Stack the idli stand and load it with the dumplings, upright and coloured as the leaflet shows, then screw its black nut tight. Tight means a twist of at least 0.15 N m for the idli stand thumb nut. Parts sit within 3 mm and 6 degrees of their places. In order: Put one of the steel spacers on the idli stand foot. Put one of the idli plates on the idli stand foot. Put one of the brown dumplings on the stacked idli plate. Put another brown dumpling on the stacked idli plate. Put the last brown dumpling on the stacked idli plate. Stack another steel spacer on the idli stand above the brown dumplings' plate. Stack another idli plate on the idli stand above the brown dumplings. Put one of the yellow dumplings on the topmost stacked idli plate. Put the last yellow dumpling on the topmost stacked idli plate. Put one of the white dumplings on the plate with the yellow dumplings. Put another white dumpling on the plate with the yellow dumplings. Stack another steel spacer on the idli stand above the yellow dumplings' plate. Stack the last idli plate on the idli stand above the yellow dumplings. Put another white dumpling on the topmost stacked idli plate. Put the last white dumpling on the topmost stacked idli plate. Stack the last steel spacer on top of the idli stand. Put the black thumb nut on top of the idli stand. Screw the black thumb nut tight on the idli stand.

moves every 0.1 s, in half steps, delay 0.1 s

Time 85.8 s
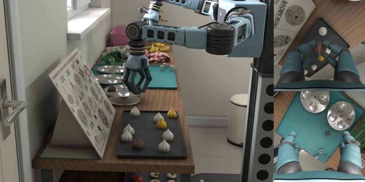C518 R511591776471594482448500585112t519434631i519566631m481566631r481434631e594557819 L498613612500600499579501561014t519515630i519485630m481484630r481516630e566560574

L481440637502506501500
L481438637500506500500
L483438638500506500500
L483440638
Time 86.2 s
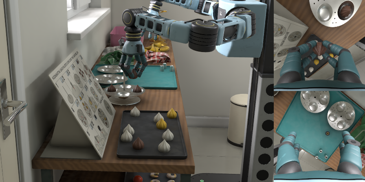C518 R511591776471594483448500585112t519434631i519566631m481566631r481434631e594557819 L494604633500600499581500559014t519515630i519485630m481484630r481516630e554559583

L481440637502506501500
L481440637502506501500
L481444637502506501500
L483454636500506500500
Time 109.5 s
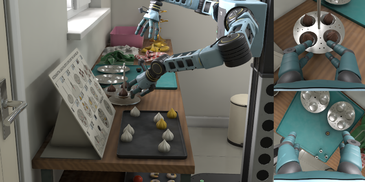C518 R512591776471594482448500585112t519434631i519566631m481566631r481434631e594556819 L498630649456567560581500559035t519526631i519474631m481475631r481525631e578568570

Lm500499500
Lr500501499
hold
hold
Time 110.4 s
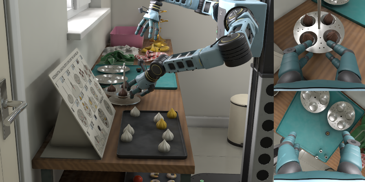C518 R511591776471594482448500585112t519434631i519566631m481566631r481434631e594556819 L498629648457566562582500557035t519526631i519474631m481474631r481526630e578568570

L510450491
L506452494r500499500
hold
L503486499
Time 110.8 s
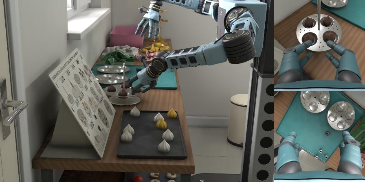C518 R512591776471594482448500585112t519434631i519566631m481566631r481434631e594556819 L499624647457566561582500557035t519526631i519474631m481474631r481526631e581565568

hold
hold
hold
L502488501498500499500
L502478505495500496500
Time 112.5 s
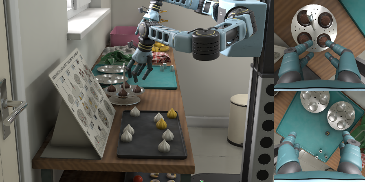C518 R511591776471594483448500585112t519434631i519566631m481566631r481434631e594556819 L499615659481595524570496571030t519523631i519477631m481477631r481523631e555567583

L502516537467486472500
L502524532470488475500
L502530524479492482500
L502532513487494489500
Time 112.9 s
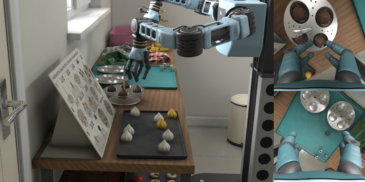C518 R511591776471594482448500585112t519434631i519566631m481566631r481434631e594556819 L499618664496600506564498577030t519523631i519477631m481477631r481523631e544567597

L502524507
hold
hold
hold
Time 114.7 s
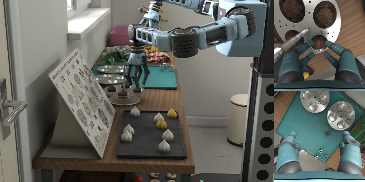C518 R512591776471594482448500585112t519434631i519566631m481566631r481434631e594556819 L499624666500600500562500578026t519520630i519479630m481479630r481521630e541569601

L501532496i500500501
Lt500502501r500501501
L503512499
hold
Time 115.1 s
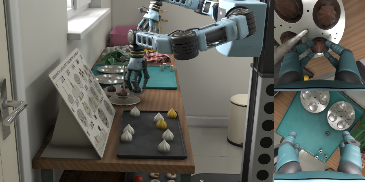C518 R511591776471594482448500585112t519434631i519566631m481566631r481434631e594556819 L499630665500600500562500578028t519522631i519478631m481478631r481522631e542571602

hold
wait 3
L502498501t500499500i500501500m500501500r500499500
L501500503t500494500i500505500m500505500r500495500
hold
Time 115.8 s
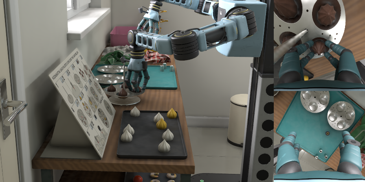C518 R512591776471594482448500585112t519434631i519566631m481566631r481434631e594556819 L499630666500600500562500578027t519522631i519478631m481478631r481522631e542571602

Li500505500m500505500r500495500
Lt500497499i500504499m500504499r500496499
Lt500497498i500505498m500505498r500495498
Lt500499499i500502499m500502499r500498499
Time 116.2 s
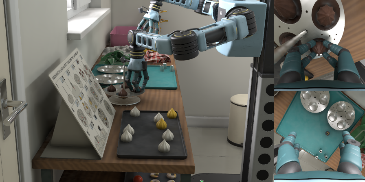C518 R512591776471594482448500585112t519434631i519566631m481566631r481434631e594556819 L499630666500600500562500578017t519516631i519483631m481483631r481517631e541571602

Lt500503500i500497500m500498500r500503500
Lt500507501i500494501m500494501r500506501
Li500494501r500506501
hold
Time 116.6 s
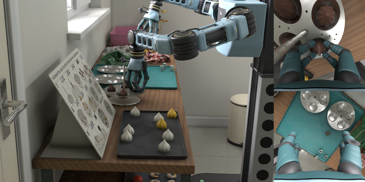C518 R512591776471594482448500585112t519434631i519566631m481566631r481434631e594556819 L499630666500600500562500578020t519519631i519482631m481482631r481518630e541571602

hold
Li500498500
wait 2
R509504505497498503500t500512500i500488500m500488500r500512500 L501486498
R519512517494494506500 L501470496
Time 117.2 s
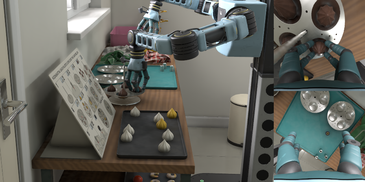C518 R512591776471594482447500585112t519434631i519566632m481566631r481434631e594556819 L499630666500600500562500578026t519521631i519479631m481479631r481521631e541571602

R538526536489488513500t500511500m500489500r500511500 L503440486501500503500
R557540555483482519500t500510499i500491499m500490499r500510499 L505414474502500505500
R573552571479476525500t500511499i500490499m500490499r500511499e642468493 L506394451506500508500
R584558583475472530500t500511500i500490500m500489500r500511500e642470481 L507388430511500512500
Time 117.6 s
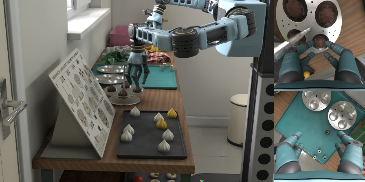C518 R517595782466591474442502581087t519449631i519552632m481551631r481449631e605554820 L499621664499600501562500578026t519521631i519479631m481479631r481521631e542568600

R586566588474472531500t500512500i500489500m500489500r500512500 L508390408512500515500
R585572590474472533500t500513500i500488500m500488500r500512500 L509398393515500518500
R580582587477474530500t500512500i500489500m500488500r500512500 L510404383515500518500
R575590578478476526500t500512500i500489500m500488500r500512500 L510410379516500520500
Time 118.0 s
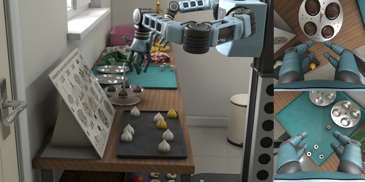C518 R529606795458579456429503571059t519464631i519540631m481539631r481462631e626550817 L500605651490599508562500578026t519521631i519479631m481479631r481521631e550562588

R561598563484482522500t500505500i500488500m500489500r500510500 L510416377516500520500
R545602547488486517500t500505500i500495500m500495500r500505500 L510424377516500520500
R528588529i500494500m500495500r500504500 L510442385515500518500
R516568514498494506500t500503500i500496499m500496499r500504499 L509464399512500515500
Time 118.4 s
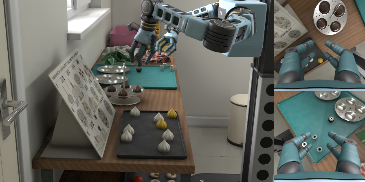C518 R538620805455569444423501563040t519473631i519529632m481528631r481472631e631552816 L502592632479596516562500578026t519521631i519479631m481479631r481521631e566558574

R509540505t500507499i500490498m500490498r500510498 L506490428507500511500
R504520501t499500500i500498500m500499500r500501500 L505508455504500508500
Rt500499500 L503514478
hold
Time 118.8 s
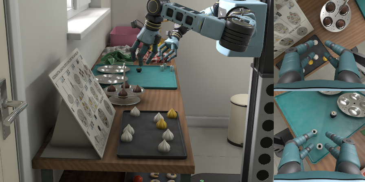C518 R539627806454568443421500562031t518477631i519523631m481523630r481477630e629554817 L502590622473594521562501578026t519521631i519479631m481479631r481521631e578556569

Ri500502500
Rt500499500
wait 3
R503510499
R501524498
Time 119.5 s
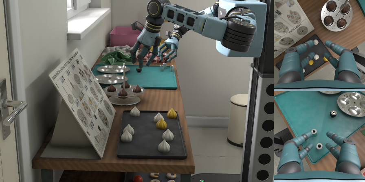C518 R539627806455568443422500562036t518474631i519526631m481526631r481475631e628554817 L502591621473594521562501578026t519521631i519479631m481479631r481521631e579556568

R501534498498500499500
R501536498t500506500i500494500m500494500r500506500
R503528499t500512500i500488500m500488500r500512500
R503518499i500488500m500488500r500512500
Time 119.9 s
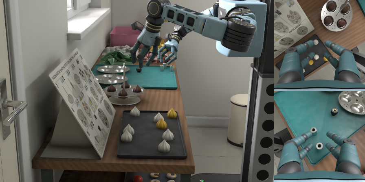C518 R539632806455568442421500562034t518475631i519525631m481525631r481475631e626555817 L502591621473594521562501578026t519521631i519479631m481479631r481521631e579556568

R503508499t500511500i500489500m500489500r500511500
Rt500502499i500496498m500495498r500505498
Rt500503498i500493497m500490496r500510496
Rt500505496i500489494m500484492r500515492
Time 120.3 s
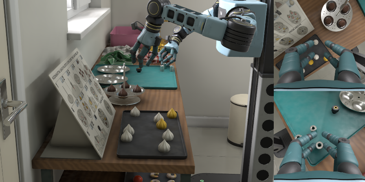C518 R539634806455568442422501562010t518487631i519514631m481517632r481483632e625555818 L502591621473594521562501578026t519521631i519479631m481479631r481521631e579556568

Rr500515493
Rt500504498
Ri500497499r500515494
Rt500501500i500498499
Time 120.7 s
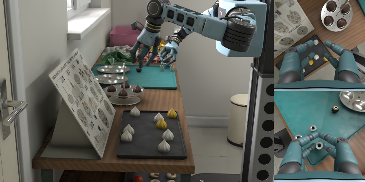C518 R539634806455568442422501562000t518491628i519505626m481516631r481484631e625555818 L502591621473594521562501578026t519521631i519479631m481479631r481521631e579556568

hold
R501492498
R501480498
R498458489
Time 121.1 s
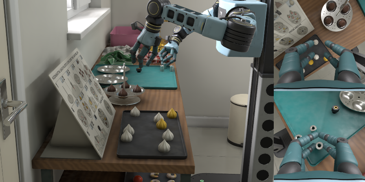C518 R539634806455568442422501562000t518491628i519505626m481516631r481484631e625555818 L502591621473594521562501578026t519521631i519479631m481479631r481521631e579556568

R491432471
R480418447
R469416418
R458426393e503490499
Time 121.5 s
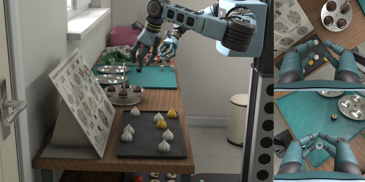C518 R537624801455568442422500562000t518491628i519505626m481516630r481484631e629554817 L502591621473594521562501578026t519521631i519479631m481479631r481521631e579556568

R451440378e488498504
R447450370
R448458366499500502500
R447462364
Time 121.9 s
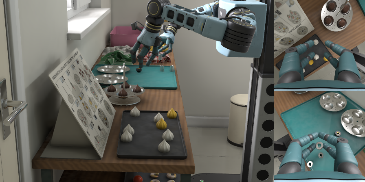C518 R530615783455569443422501562000t518491628i519505626m481516630r481484631e627552817 L502591621473594521562501578026t519521631i519479631m481479631r481521631e579556568

R448464362
R448464362
R448464362
R446462361
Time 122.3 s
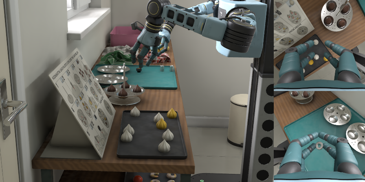C518 R522610762455569443422500562000t518491628i519505626m481516630r481484631e618553819 L502591621473594521562501578026t519521631i519479631m481479631r481521631e579557568

R446464361
R445464363e370532492
R447464364e364530479
R447462364e357522466
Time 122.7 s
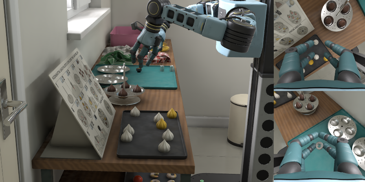C518 R513605740455569443421501562000t518491628i519505626m481516630r481484631e600558820 L502591621473594521562501578026t519521631i519479631m481479631r481521631e579556568

R447464364
R445464363
R445464363
R445464363
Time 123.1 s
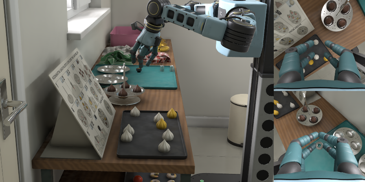C518 R505599719455568442421500562000t518491628i519505626m481516630r481484631e578562814 L502591621473594521562501578026t519521631i519479631m481479631r481521631e579556568

R447464364e373500402
R447464364e384492395
R447466364
R446466366
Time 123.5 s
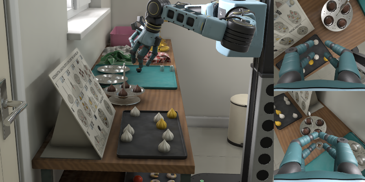C518 R497594698455568442421501562000t518491628i519505626m481516630r481484631e559563800 L502591621473594521562501578026t519521631i519479631m481479631r481521631e579556568

R446468366
R449472371
R453478376e443486375
R461488398e460486395
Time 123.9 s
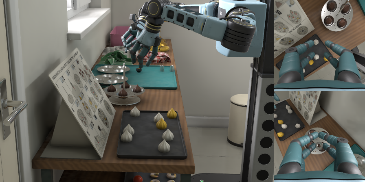C518 R489590680455569443421501562000t518491628i519505626m481516630r481484631e545561781 L502591621473594521562501578026t519521631i519479631m481479631r481521631e580556568

R472502427
R483508456
hold
R498504493
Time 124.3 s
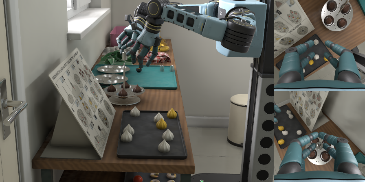C518 R484589666455568443422500562000t518491628i519505626m481516630r481484631e540560767 L502591620473594521562501578026t519521631i519479631m481479631r481521631e580556568

hold
hold
hold
hold
hold
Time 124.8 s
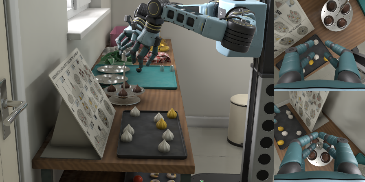C518 R484590665455568443422500562000t518491628i519505626m481516630r481484631e540560766 L502591621473594521562501578026t519521631i519479631m481479631r481521631e580556568

hold
hold
R502498505
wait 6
R503502503
R503506503
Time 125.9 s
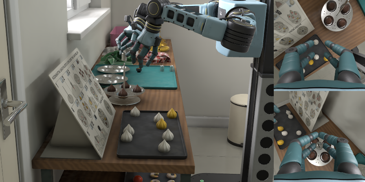C518 R484590665455568443422500562000t518491628i519505626m481516630r481484631e540560766 L502591621473594521562501578026t519521631i519479631m481479631r481521631e580556568

R503510503
R503512503
R501512503
R501514503
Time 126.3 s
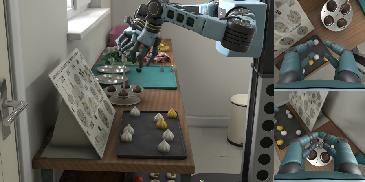C518 R484591665455568443422500562000t518491628i519505626m481516630r481484631e540561766 L502591621473594521562501578026t519521631i519479631m481479631r481521631e580556568

R501514503
R504512501
hold
hold
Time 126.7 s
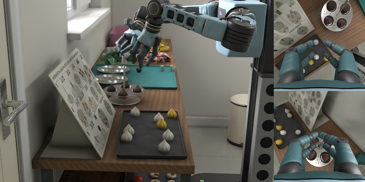C518 R484593665455568443422500562000t518491628i519505626m481516630r481484631e540562766 L502591621473594521562501578026t519521631i519479631m481479631r481521631e580556568

hold
hold
R501510503
R501526503
R501552503
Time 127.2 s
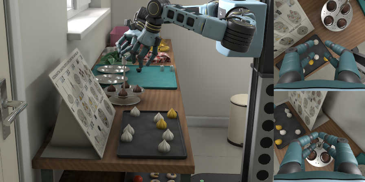C518 R484594665455568443422500562000t518491628i519505626m481516630r481484631e540562766 L502591621473594521562501578026t519521631i519479631m481479631r481521631e580556568

R503574503
R503588503e504536495
R503596503
R503596503
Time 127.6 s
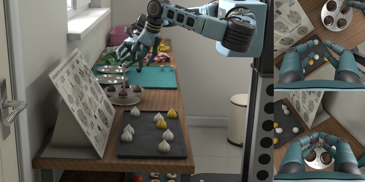C518 R484604665455568443422500562000t518491628i519505626m481515630r481484631e541567766 L502591621473594521562501578026t519521631i519479631m481479631r481521631e580556568

R503594503
R503578503
R503558503
R503534503
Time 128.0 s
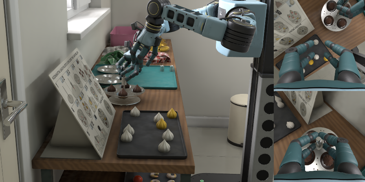C518 R484618665455568443422500562000t518491628i519505626m481515630r481484631e542574765 L502591621473594521562501578026t519521631i519479631m481479631r481521631e580556568

R504518501r500515494
Rt500497501i500504501m500492497r500509496
Rt500489502i500513503m500502499r500499499
Rt500484503i500520504m500510500r500491500
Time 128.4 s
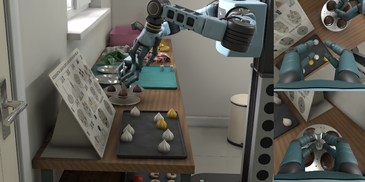C518 R484623665455568443422500562000t518491628i519505626m481515630r481484631e543576765 L502591621473594521562501578026t519521631i519479631m481479631r481521631e580556568

Rt500486503i500518504m500511501r500490501
Rt500492501m500510501
Rm500505501
Rm500501500r500499500
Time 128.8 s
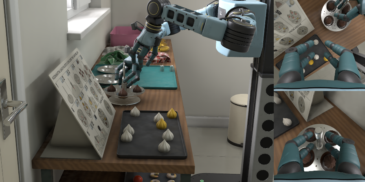C518 R484623665455568443422500562032t518475631i519524631m481525631r481475631e543576765 L502591621473594521562501578026t519521631i519479631m481479631r481521631e580556568

hold
hold
R509492511 L504502514t500512500i500488500m500487500r500513500
R518484521 L507506528502502501500t500524500i500476500m500475500r500525500
R531468538e507482547 L515514556504506501500t500534500i500465500m500465500r500535500
